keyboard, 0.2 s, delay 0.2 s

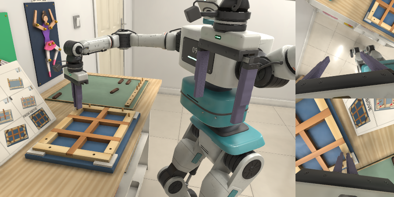R -303 470 943, -2 100 0, -70 -2 72, 14. L 165 225 479, 0 100 0, -38 0 92, 128. Base. Camera 537, 1 41 91, 100 -3 0

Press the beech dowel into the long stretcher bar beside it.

R> d24 r9 w31 z5
